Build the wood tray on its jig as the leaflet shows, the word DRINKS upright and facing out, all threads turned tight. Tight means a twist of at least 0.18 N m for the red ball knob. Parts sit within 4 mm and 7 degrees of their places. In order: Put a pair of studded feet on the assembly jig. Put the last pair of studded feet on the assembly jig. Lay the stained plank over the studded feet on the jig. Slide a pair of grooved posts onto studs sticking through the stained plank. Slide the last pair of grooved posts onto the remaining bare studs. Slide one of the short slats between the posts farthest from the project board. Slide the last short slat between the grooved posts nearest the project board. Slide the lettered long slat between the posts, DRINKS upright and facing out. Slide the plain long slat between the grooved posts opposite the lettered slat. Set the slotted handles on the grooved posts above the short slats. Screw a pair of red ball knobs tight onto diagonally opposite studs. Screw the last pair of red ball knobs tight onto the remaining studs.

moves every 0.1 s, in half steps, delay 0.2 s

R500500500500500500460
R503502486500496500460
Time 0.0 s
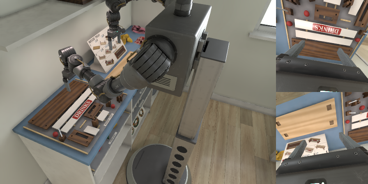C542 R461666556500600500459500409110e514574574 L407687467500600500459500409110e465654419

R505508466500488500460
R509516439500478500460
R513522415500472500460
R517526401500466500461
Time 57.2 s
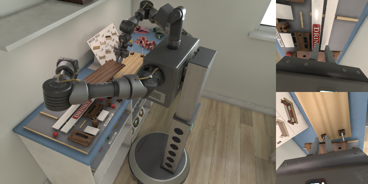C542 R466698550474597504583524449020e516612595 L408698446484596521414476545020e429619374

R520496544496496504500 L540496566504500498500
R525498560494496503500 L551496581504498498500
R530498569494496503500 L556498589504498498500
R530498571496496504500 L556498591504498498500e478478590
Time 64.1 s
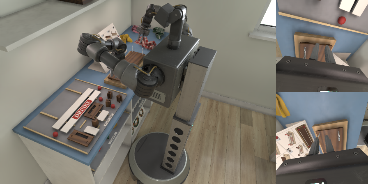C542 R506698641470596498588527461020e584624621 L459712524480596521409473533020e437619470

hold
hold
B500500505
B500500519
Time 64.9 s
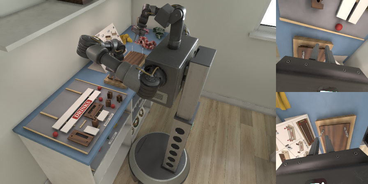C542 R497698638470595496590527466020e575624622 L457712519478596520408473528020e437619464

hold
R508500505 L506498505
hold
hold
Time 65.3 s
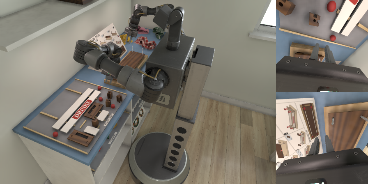C542 R480697631471596494593526474020e560624623 L451712509477596518406473519020e437619452

hold
L498500498
hold
hold
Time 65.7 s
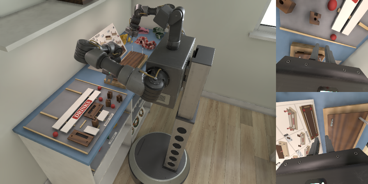C542 R481697631471596494593526474020e561624623 L451712509477596518406473520020e437619453

hold
R500500500
R498498498500500500523 L498498498500500500524
R499484490500498500500 L499486492
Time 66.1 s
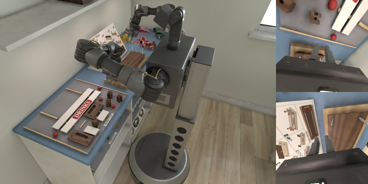C542 R481698631471596494593526474020e561624623 L452712510477596518406473520020e437619453

R500468476502496498500 L499468484
R497474442502490498500 L494470453496502496500
R494492407504482496500 L487486419495502493500
R490504385505478494500 L483500398493502491500
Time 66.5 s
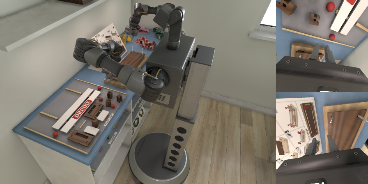C542 R481694628472596494594526476043e561623623 L451708507477596518406474520020e437616451

R490508381505478494500e464486493 L481504392493502491500e470494407
R492510383503478494500e457482492 L481504392493502491500e475494401
R494510383503478494500 L485502394493502491500
R492508383503478494500 L485502394493502491500
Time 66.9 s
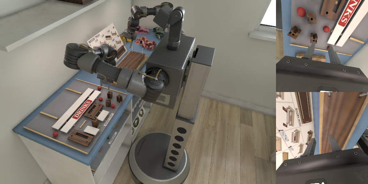C542 R479695605476597493597523491043e556621622 L448708486483598514405480523044e431614434

R492510381503476494500 L483502392493502491500
R490508381505476494500 L483502392493502491500
R490508383504478496500e411478464 L483502394491504491500e503500394
R492510383502478496500e406476456 L483502394491504491500e511500393
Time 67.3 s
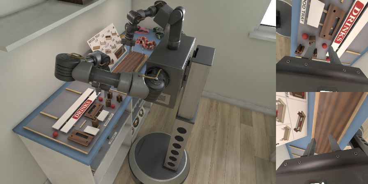C542 R478697580481598493598519508043e543618619 L445708464489599509404487525044e427615412

R494510385503478494500 L485502394493502493500e518504391
R494508383503478494500 L485502394493502493500
R492508383505478494500 L485504398493502491500
R492508383505478494500 L487514423493502493500
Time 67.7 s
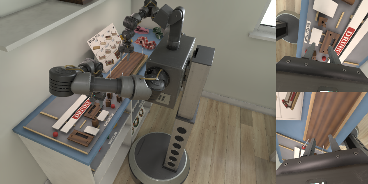C542 R477698559485599493596516522043e523614610 L442708445494600505404493527044e429616389

R494510383503476494500 L494526451494500495500
R492510383503476494500e409490398 L498522480496500498500
R492510385503478494500e417490392
R494508387504478496500
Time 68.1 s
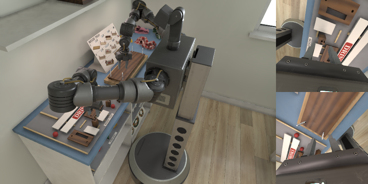C542 R476700535490599494592511538043e502612593 L440711428499600501404499529044e433620373

R494508385504478496500
R492506383504478496500 L500500500
R492508385503478494500
R494518389503476494500
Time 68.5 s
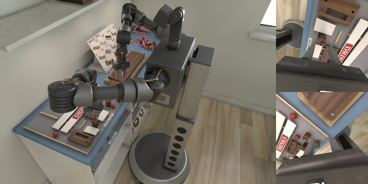C542 R474702507495600497584506554043e486610569 L440712428499600500404499529044e433620373

R495530395505476494500e468518385
R496542427504480496500e477524414
R499548464502484498500
R501536492
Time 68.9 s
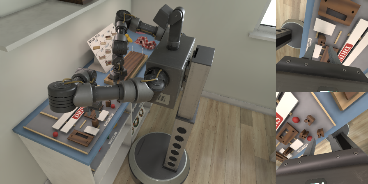C542 R472707485499600500574501567043e478613544 L440713428499600500404500529044e433621373

hold
R500502504
R500500500500500500500
hold
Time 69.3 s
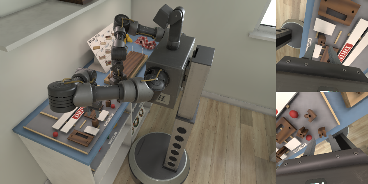C542 R472713483500600500570500571043e476618538 L440713428499600500404500529044e433621373

hold
hold
hold
hold
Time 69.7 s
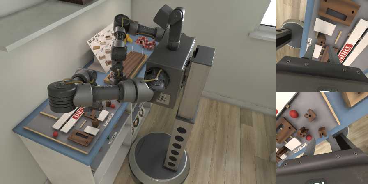C542 R472713483500600500570500571043e475618538 L440713428499600500404499529044e433621373

R502520502500498500500 L502520500500498500500
R502542504 L502542500500496498500
R500556504 L500558502500496498500
R500558502 L498560502e491538513
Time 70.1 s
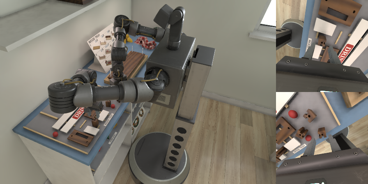C542 R473714483500600500570500572043e475619538 L440714428499600500404499528044e433621373

R500548500 L500550500
R502534500 L502532500
R502516500 L502516498
hold
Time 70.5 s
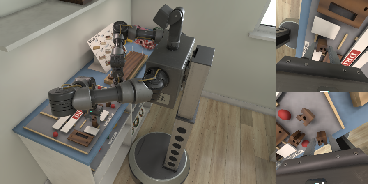C542 R472726483500600500570500572043e474628537 L439726428500600500404501526044e431629375

R500500500
R500500500500500500460 L502500502500500500460
R500500500500500500460 L502498502500500500460
R500500500500500500460 L500498500500500500460
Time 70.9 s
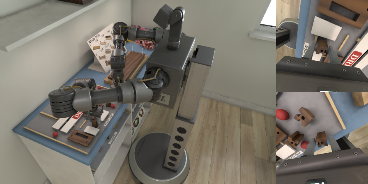C542 R473728483500600500570500572043e474630537 L440728428500600500404500526044e431631375

R500500500500500500469 L500500500
hold
hold
hold
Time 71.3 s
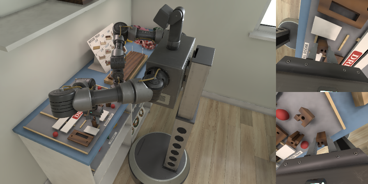C542 R473728483500600500570500572029e474630537 L440728428500600500404500526029e431631375

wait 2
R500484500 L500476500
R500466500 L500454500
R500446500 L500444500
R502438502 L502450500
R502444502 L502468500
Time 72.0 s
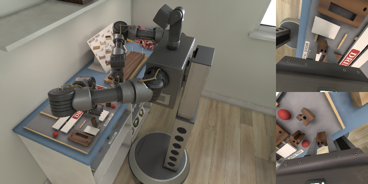C542 R472725483500600500570500572029e474628537 L440723428500600500404500526029e431628374

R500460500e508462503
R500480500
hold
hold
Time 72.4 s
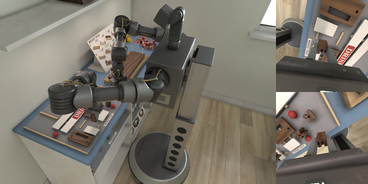C542 R473714483500600500570500572029e475619538 L440716428500600500404500526030e432624373

R500500500
hold
B500500495
B500500482
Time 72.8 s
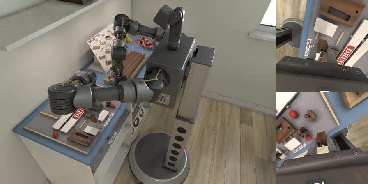C542 R473713483500600500570500572029e476618538 L440716428500600500404500526029e432624373

B500500467
R502498504 L499498506 B500500462
B500500471
hold
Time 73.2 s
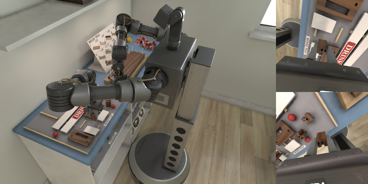C542 R474713487500600501573499568029e480618542 L438717433500600500405500531029e428624379

L501500494
hold
L500500496
hold
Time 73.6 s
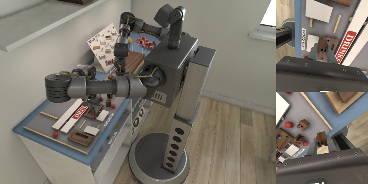C542 R475713492500600500577500564029e484618547 L437716441500600500407500536029e424624387

hold
R500500500
hold
hold
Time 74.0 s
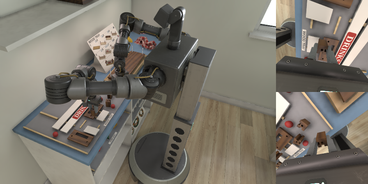C542 R475713492500600500576500565029e484618546 L437716440500600500407500536029e424624386

hold
R502476502 L504494524500510500500
R502450504 L508488549500520500500
R501424516500498500500 L512482569500530500500
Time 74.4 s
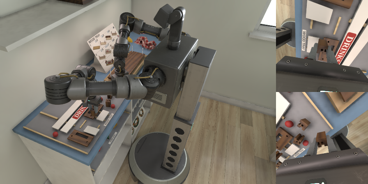C542 R475713492500600500576500565029e484618546 L437716440500600500407500536029e424624386

R505414535 L513478581500536500500
R509426563500494500500 L514476590500538500500
R510454587500492500500 L514476590500538500500e498474592
R511476605500490498500 L514476590500540500500e504476593
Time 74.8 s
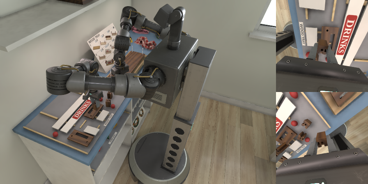C542 R475699495500600500576500565029e488607551 L439713453500600500416500554029e422621400

R512492612500490498500e554474589 L512478589502540500500e508478587
R512498612500490500500e561470582 L514478588502538500500
R512498610500490500500e561480582 L515478586502538500500
R512496610500490500500e561494582 L515476586500538500500
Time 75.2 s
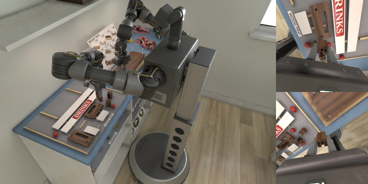C542 R477692515501600500571500570029e497601569 L441709472500600500434501575029e422616419

R512498612502490500500 L512478587500538500500
R512498612502488500500 L512478589500538500500
R512498612500490500500 L512478587502538500500
R512498610500490500500 L515476586502538500500
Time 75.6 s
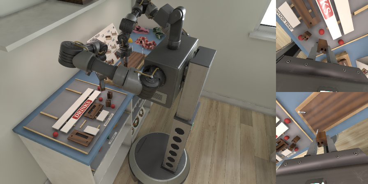C542 R480692538500600500566500575029e510599586 L444704490501600499457501590029e426612436

R514498610502490500500 L514478588502540500500
R514498612502490500500e568504546 L514478588500540500500
R512498610500490500500e565504540 L512478587500538502500
R510498609500490500500e559506535 L513476585502538502500
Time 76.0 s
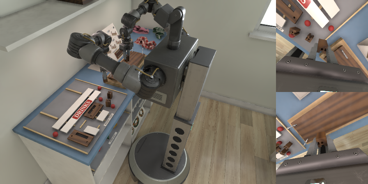C542 R482692562500600500560500580029e525601600 L447699508501600500484500599029e432609452

R512498610502490500500 L513476585502538500500
R512498610502490500500 L513478585502538500500
R512498612502490500500 L513484583500538500500
R512498610502490500500 L511500561500532500500
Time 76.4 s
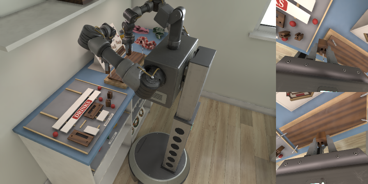C542 R485692585500600499554500584029e538603608 L449694526500600500512500599029e443606468

R512498610502488500500 L505516535502524500500
R510496609502488500500e521502508 L499516512502514500500
R509496607502490500500e512500503
R511496607502490500500e502504502
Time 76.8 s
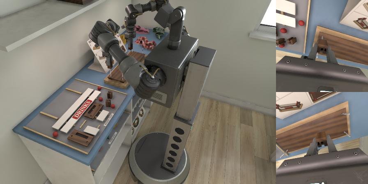C542 R488691608500600500547500588029e546605612 L451694540501600499535500594029e453607479

R511500603502490500500e494514503 L502500498
R507514577502492500500
R504526545502494500500
R501520516
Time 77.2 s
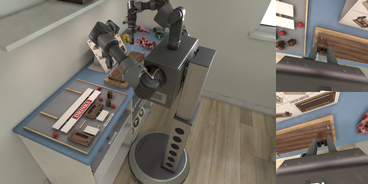C542 R490691630500600500540500592029e547607613 L451695540501600500537500593029e453608479

hold
hold
hold
hold
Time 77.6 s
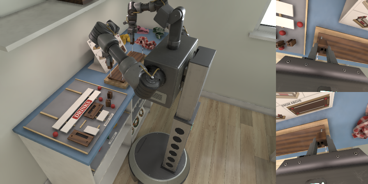C542 R490695636500600500538499593029e546609614 L451695540501600500537500593029e453608480

hold
hold
hold
hold
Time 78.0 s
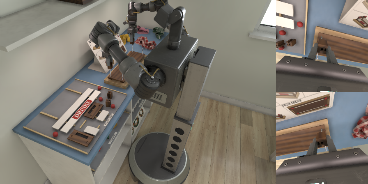C542 R490695636500600500538499593029e546609614 L451695540501600500537500593029e453608480

hold
R498510500500498500500 L500504498500502504500
R498520498500498502500 L500508496501502506500
R500524498 L500512498
R500520498 L500514498
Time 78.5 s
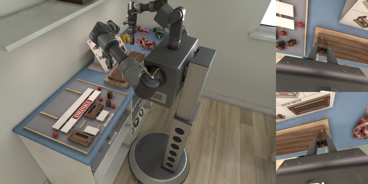C542 R490696636500600500537499593029e545610614 L451696540499600500538501593029e453608480

R500516498 L500514500
R500514500 L498512500
L500508500
R500502500 L500502498
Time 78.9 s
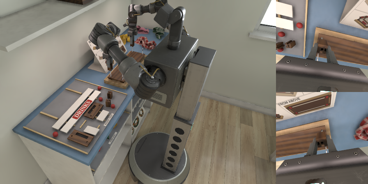C542 R490700636499600500537500593029e546612615 L451698539498600500538500593029e452609480

hold
hold
L500500500
R500508500 L500508500
